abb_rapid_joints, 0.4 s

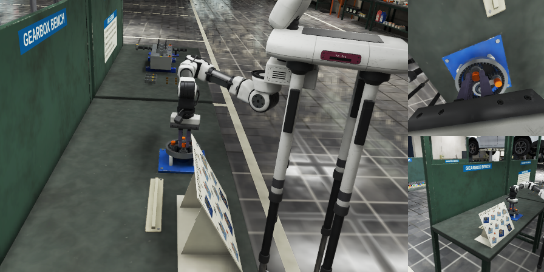R joints 18 101 -83 126 -77 89 7, 501 277 105, 0 0 -100, 98 21 0, 16. Torso joints 633. Base. Camera 76 1652 786, 22 -89 -41, -96 -27 7
MoveAbsJ [17.7,100.9,-82.9,126.5,-77.2,89.3,7.0], vmax, fine, tool0;
g_MoveTo 16.4;
Set_torso [633.0];
Set_base [0.0,0.0,0.0];

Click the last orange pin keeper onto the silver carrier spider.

MoveAbsJ [17.6,99.9,-85.1,127.1,-79.3,88.0,7.4], vmax, fine, tool0;
g_MoveTo 8.3;
